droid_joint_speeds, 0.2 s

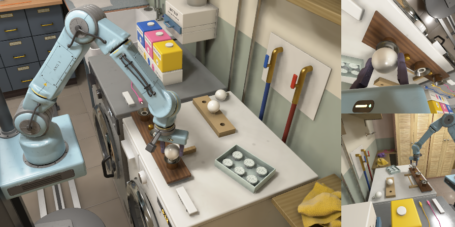R joints 19 30 -20 112 2 48 -111, 442 -261 103, -1 0 -100, -78 62 1, 52. Torso joints 523. Base. Camera 134 -1005 883, 32 72 -61, 91 -41 0

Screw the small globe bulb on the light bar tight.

[0.04, -0.02, 0.03, 0.02, 0.06, -0.03, -0.04, 0.35, 0.000, 0.000, 0.000, 0.00]
